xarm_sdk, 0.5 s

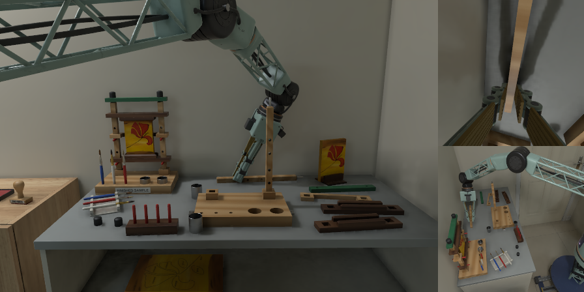R 1014 262 32, -21 38 -90, -71 -69 -12, 18. Base. Camera 133 -440 402, 72 65 -23, 67 -74 -2
arm.set_servo_cartesian([1013.8, 262.2, 32.0, -172.1, 24.8, -42.5])
arm.set_gripper_position(88)
base.move(0.0, 0.0, 0.0)

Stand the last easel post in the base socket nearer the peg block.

arm.set_servo_cartesian([1012.4, 262.5, 49.0, -172.3, 24.3, -42.5])
arm.set_gripper_position(37)
